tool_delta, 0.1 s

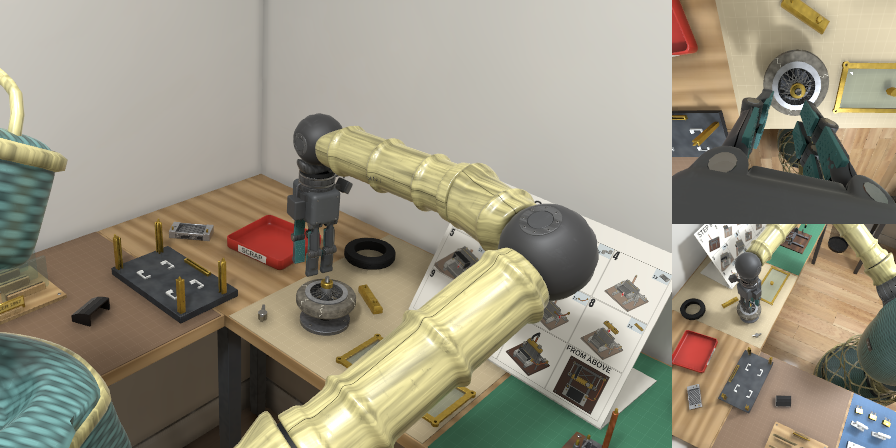R -3 682 1153, 0 100 0, 50 0 -87, 38. Camera 820, 3 47 88, 100 -6 0

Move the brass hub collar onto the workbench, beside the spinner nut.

R522513509499501534500
